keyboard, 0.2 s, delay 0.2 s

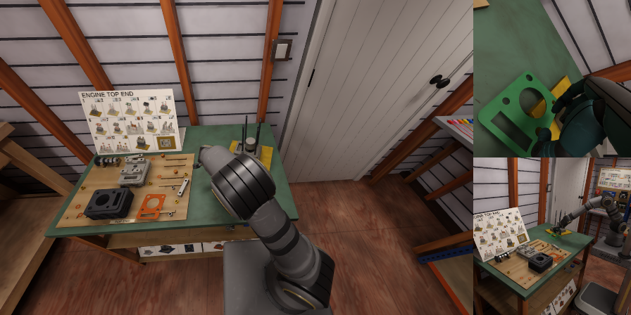R -55 612 492, 24 97 4, 7 -5 100, 14, tips 14 21 90, 14 58 91, 5 37 63. Base. Camera 656, 0 76 65, 100 0 0

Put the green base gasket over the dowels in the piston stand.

> a9 f11 w1 l1 x1
